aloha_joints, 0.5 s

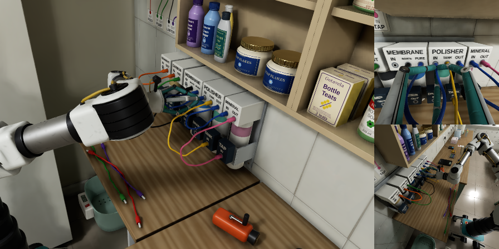R joints 127 37 -117 120 -157 79 46, 731 -145 273, 99 -11 -13, -16 -86 -49, 3, tips 0 -8 198, 6 3 198, -7 5 199. Torso joints 288. Base. Camera 126 -898 780, 51 67 -54, 82 -57 8
[2.212, 0.648, -2.045, 2.100, -2.742, 1.380, 0.804, 0.02, 0.000, -0.008, 0.198, 0.006, 0.003, 0.198, -0.007, 0.005, 0.199, 0.288, 0.000, 0.000, 0.000]

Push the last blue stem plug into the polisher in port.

[2.204, 0.632, -2.058, 2.054, -2.751, 1.347, 0.809, 0.12, 0.000, 0.010, 0.190, -0.017, -0.010, 0.186, 0.018, -0.010, 0.186, 0.288, 0.000, 0.000, 0.000]
